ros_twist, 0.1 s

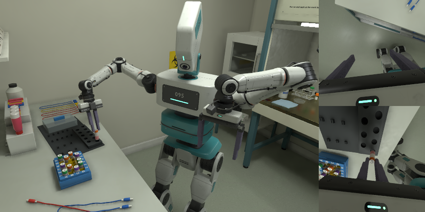R 304 -456 106, 9 29 -95, -96 29 0, 20. L 342 277 280, 0 0 -100, 0 -100 0, 128. Base. Camera 1074 496 781, -76 -50 -41, -56 83 2

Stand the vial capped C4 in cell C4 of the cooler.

right_twist: {linear: {x: 0.092, y: 0.040, z: 0.186}, angular: {x: 0.00, y: 0.00, z: 0.00}}
right_gripper: {position: 0.000}
left_twist: {linear: {x: 0.000, y: 0.000, z: 0.000}, angular: {x: 0.00, y: 0.00, z: 0.00}}
left_gripper: {position: 0.128}
cmd_vel: {linear: {x: 0.000, y: 0.000}, angular: {z: 0.00}}
